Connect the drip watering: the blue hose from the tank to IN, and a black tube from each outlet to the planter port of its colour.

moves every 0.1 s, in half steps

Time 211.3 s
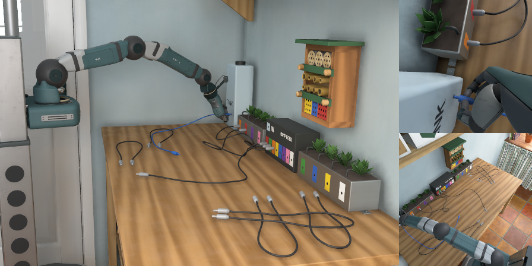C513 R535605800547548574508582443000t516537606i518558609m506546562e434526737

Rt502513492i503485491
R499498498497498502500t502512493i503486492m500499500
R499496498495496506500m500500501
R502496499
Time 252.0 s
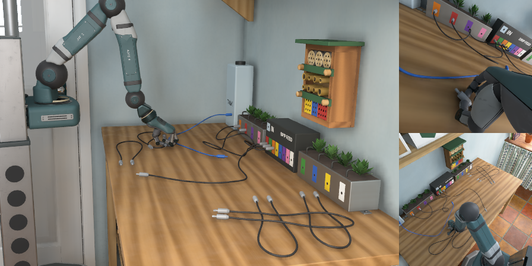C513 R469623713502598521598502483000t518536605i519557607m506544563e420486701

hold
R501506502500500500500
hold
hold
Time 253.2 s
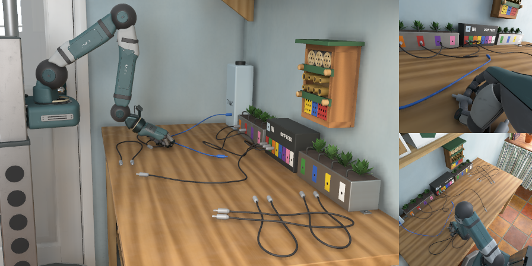C513 R470623714539577551583495445002t519535605i519558607m506545563e432498702

R500508500536520474500m500499501
R500506500528514480500t499502500i500497499
R500506500516508488500m500499502
hold
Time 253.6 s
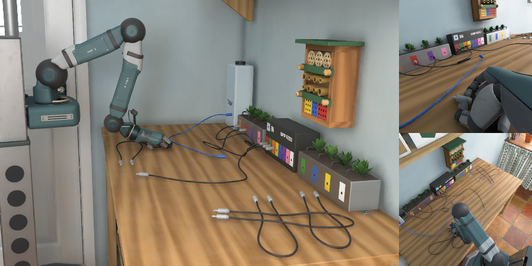C513 R470622714554560559576494436002t519535606i518558607m506545563e439509702

hold
R503506500t500505498i501495498m500500502
Rt501513493i503488493m500500503
Rt502522486i505480486m500500502
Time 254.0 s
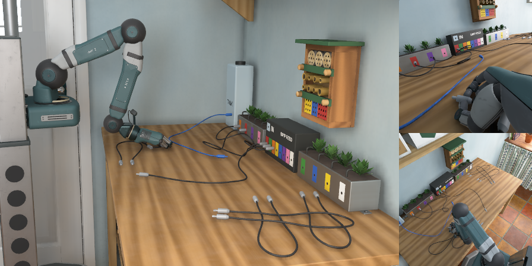C513 R470622714555559559576494435001t519535606i520558607m506544564e439510702

Rt503526482i504476482m500501500
Ri499477482m500501498
R503502500t503526482i504476481
R507482503504502502500m500500499
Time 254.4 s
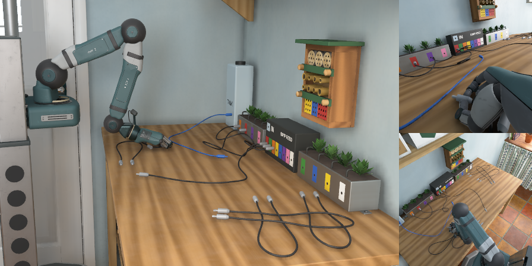C513 R470622714555559559576494435000t519536606i519558608m506545564e439510702

R516458506505502504500
R543444508510504510500
R568446513516508516500
R589454517521512522500
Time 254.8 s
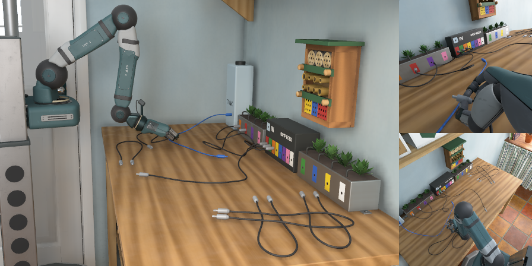C513 R478613716553558561574504433000t518536606i518558608m506545563e429496702

R597464519523514528500
R603476517524518530500
R605490516525520531500
R608500516526524536500
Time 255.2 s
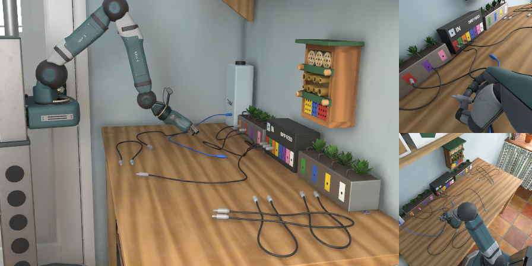C513 R499607720549557566562530428000t518536606i518558608m506545563e423489703

R610504517524526537500
R610506517523528535500
R609506518520528535500
R606508517516528533500
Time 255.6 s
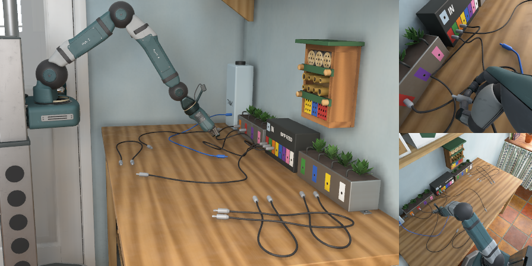C513 R523608725547558566536556425000t518536606i518558608m506545563e429496704

R598510516513524528500
R584516514508518519500
R571520513504510509500
R559522510502504503500
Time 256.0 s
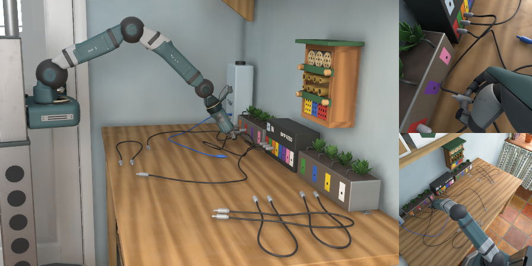C513 R540612728546561564517565426000t518536606i518558608m506545563e438509707

R546520509
R528512505
hold
hold
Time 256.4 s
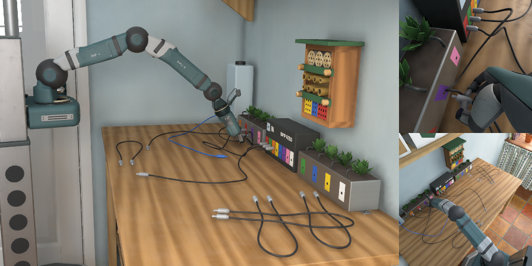C513 R547615730547561564517565426000t518536606i518558608m506545563e442517707

hold
R504504485500502500500
R508504470500504500500
R507502465500506500500
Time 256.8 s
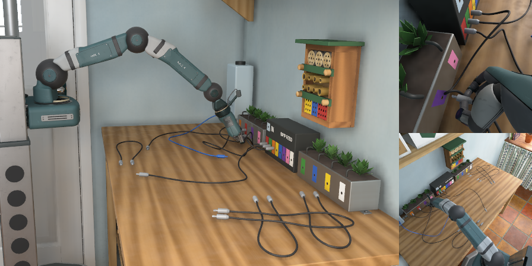C513 R548615726548561564516565426000t518536606i518558608m506545563e442517706

R503498473
R497492495
R491488519500498500500
R492496533500496500500
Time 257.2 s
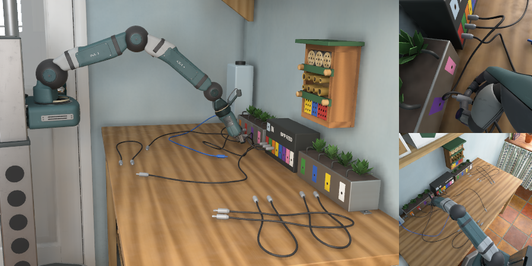C513 R547614725548560563515566426000t518536606i518558608m506545563e441516705

R496506532500494500500
R501510522
hold
hold
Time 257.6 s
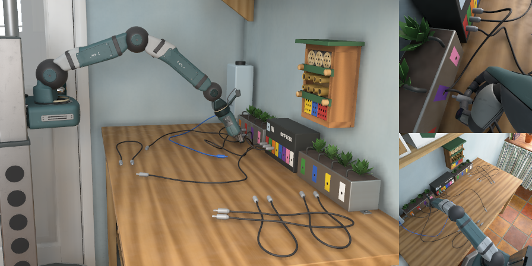C513 R547615730547561564517565426000t518536606i518558608m506545563e442517707

hold
R480506497
R460514492
R443512486
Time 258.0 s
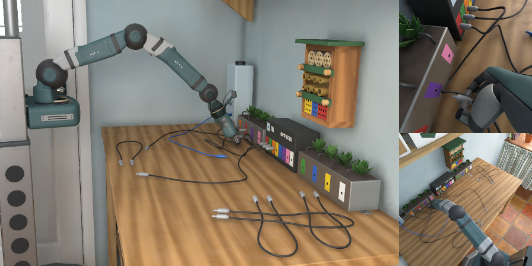C513 R541616728547560564517565426000t518536606i518558608m506545563e440514707

R437508484
R434504483500502500500
R432502485
R432500485
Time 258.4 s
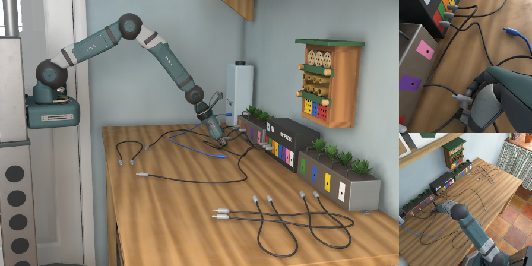C513 R528617725548560564516565426000t518536606i518558608m506545563e436505706

R439492487
R463466492
R490440500
R507436503
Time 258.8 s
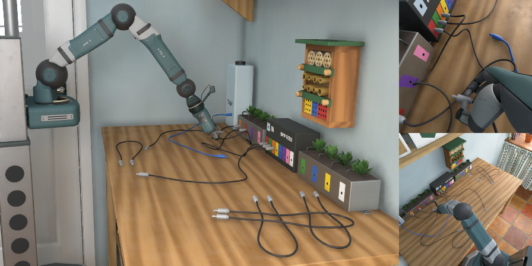C513 R521609723548560564516565426000t518536606i518558608m506545563e430496704

R510448503
R507470503
R504486502
hold
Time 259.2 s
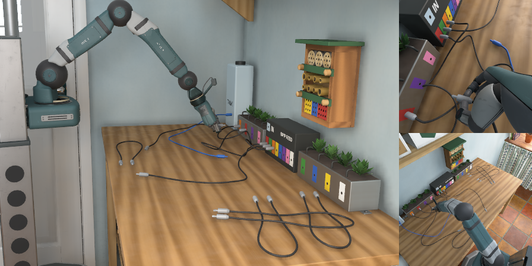C513 R523603724548560564516565426000t518536606i518558608m506545563e427493704

hold
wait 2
R523508508
R549518517501498502500
R572528525
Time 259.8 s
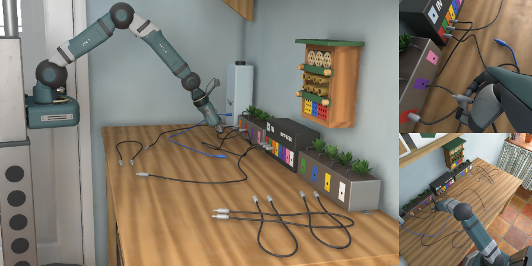C513 R527605725547561564516565426000t518536606i518558608m506545563e430497705

R580532529500498500500
R572534525500498500500
R560534516
R546530502
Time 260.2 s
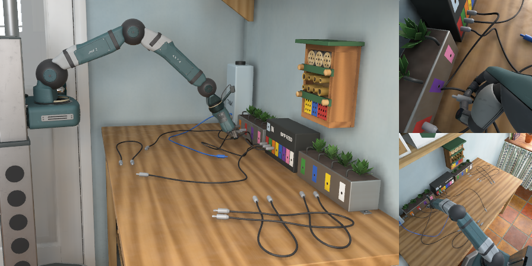C513 R542612731546561565517566426000t518536606i518558608m506545563e439511707

R534522493
R519512492
R506504495502502499500
hold
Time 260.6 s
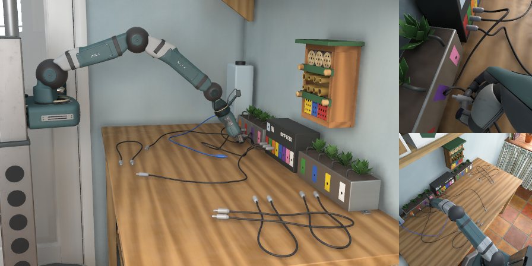C513 R547615730546561564516565426000t518536606i518558608m506545563e442517707

hold
R510492503501504502500
R518486504503508505500
R519490506
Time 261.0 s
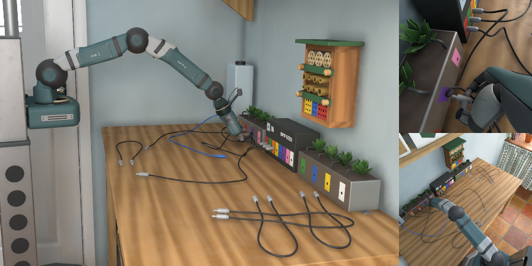C513 R548613730547561564513567427000t518536606i518558608m506545563e442518707

R513496505
R512498503
R511500502
R510500503
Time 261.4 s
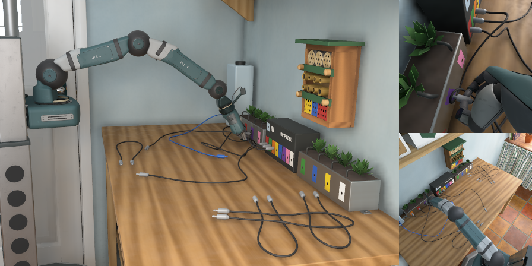C513 R551613731548561564512567427000t518536606i518558608m506545563e443521708

R508498504
R507496503
R507496503
hold
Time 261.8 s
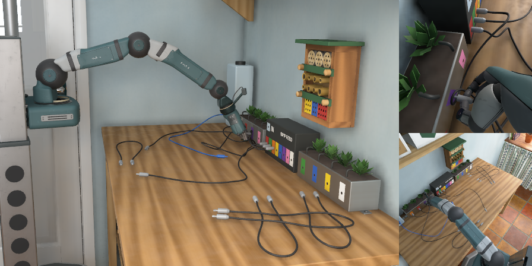C513 R552613731547561564512567427000t517537606i518558608m506545563e443522708

hold
R509494506
R516492508
R521490512502500499500
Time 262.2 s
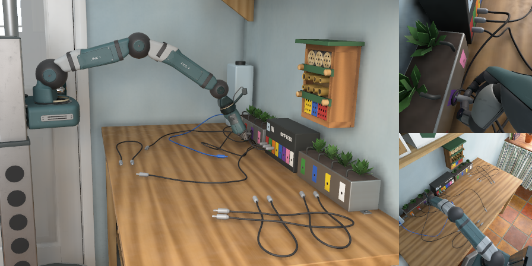C513 R552613731547561564511567427000t516537606i518558608m506545563e444523708

R526490516
R525490514
R527490513t506524483i507473480m500500499
hold
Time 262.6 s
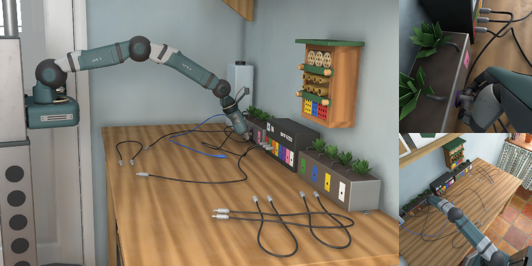C513 R554613731547561564511568427000t514538604i518560609m506545563e445526708

hold
R514490509
hold
hold
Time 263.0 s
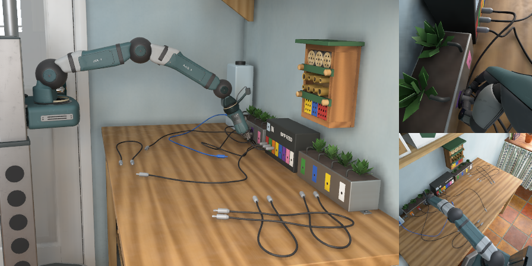C513 R555613732548561564511568427000t514539605i518560609m506545562e445527708

R507492507
R505496504
R501498502
R498498501499498498500
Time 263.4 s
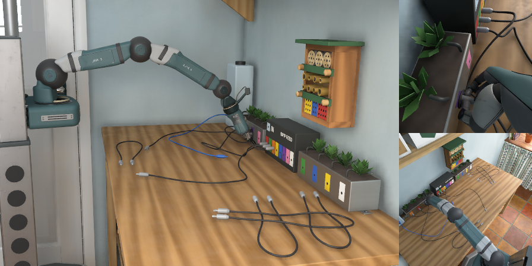C513 R555613732548560564511568427000t515538605i518560609m506545562e445526708

R500498500
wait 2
Rt506522485i506475481m500500501
Rt504511493i503485490m500499505
Rt503498501i501499497m500498508
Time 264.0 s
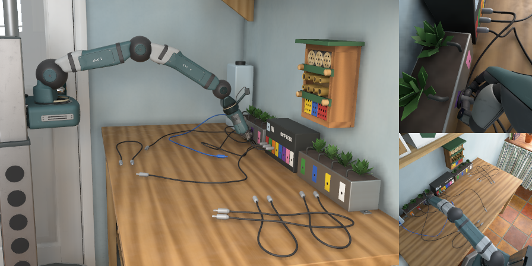C513 R555613732548560564512567427000t515538605i518559609m506545563e445525708

R501498502t502492503i499504499m500500507
Rt502491503i498505499m500500506
Rt501491502i498505499m500501505
Rt501494500m500499504
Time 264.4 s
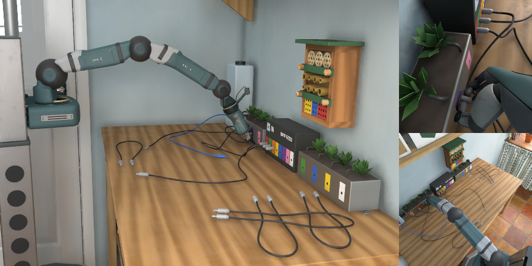C513 R555613732548560564512567427007t517531607i518563607m506543572e444525708

Rt501495500m500500504
R490502497498498501500
R473502493496494501500t500502499i500498500m500501501
R469502491496490501500t500511496i501491497m500500497
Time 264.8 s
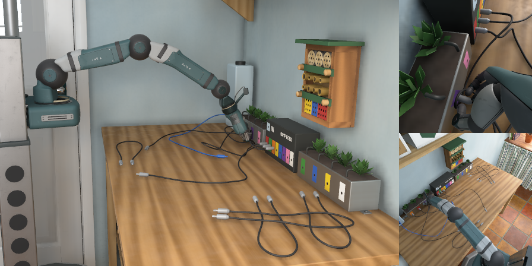C513 R554613731547561564513567427012t518527607i518565607m506543575e444523708

R481500494493490500500t501519492i503484493
R496500498496490501500t500499501i500501501m499500500
Rm500500502
Ri498512505
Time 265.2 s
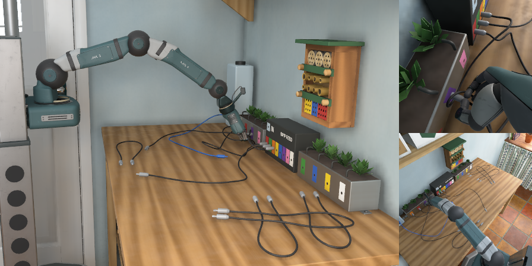C513 R550613730542563565518564425001t518535605i519559606m506543573e443520707

Ri499506503
Ri500501501
R500500500500500500500t500504500i501495500
R503500500t500505500
